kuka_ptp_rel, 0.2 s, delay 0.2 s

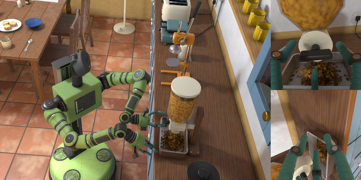R joints 91 11 -61 66 -112 65 71, 684 58 152, 60 53 -60, -7 -72 -69, 41. L joints 125 21 -127 108 -140 112 144, 590 235 180, 71 71 0, 66 -65 38, 87. Torso joints 597. Camera 1272 -708 1501, -51 52 -69, 67 74 6

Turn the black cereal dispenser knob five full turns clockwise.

L: PTP_REL {A1 -0.14, A2 -0.11, A3 -0.18, A4 0.04, A5 -0.29, A6 0.27, A7 0.37}
